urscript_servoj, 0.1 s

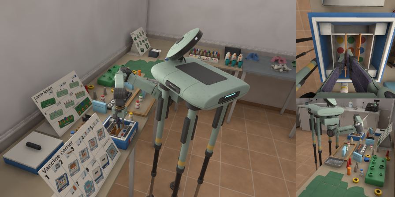R joints -31 106 -74 118 -69 96 25, 198 399 79, 0 0 -100, 79 62 0, 2. Torso joints 600. Base. Camera -730 871 949, 68 -50 -53, -55 -83 7
servoj([-0.5476, 1.8430, -1.2950, 2.0658, -1.1974, 1.6698, 0.4333])
rq_move(250)
set_torso([0.600])
set_base([0.000, 0.000, 0.0000])

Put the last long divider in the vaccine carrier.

servoj([-0.5468, 1.8348, -1.3106, 2.0754, -1.2113, 1.6581, 0.4360])
rq_move(255)
